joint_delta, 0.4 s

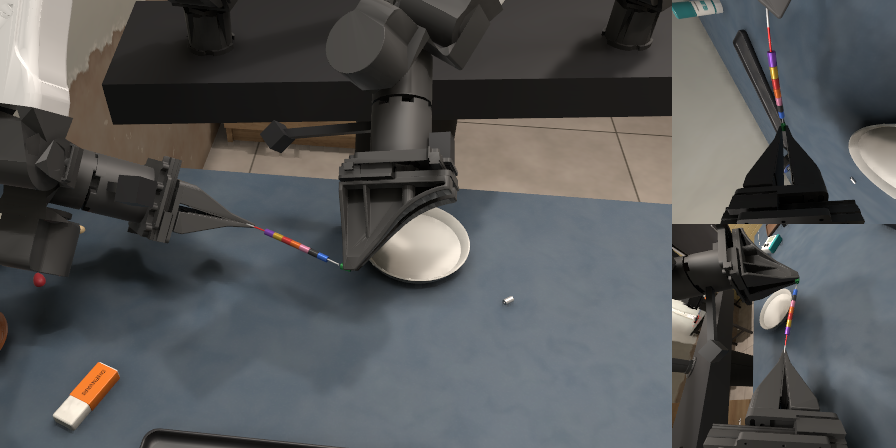R joints -14 49 88 79 37 102, 443 -229 71, -15 86 -49, 65 -29 -70, 0. L joints 50 44 85 6 125 103, 502 -123 80, 82 -7 -57, -53 33 -78, 5. Camera 913 -154 525, -72 3 -70, 3 100 1

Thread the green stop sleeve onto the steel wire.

L500500500500479500495
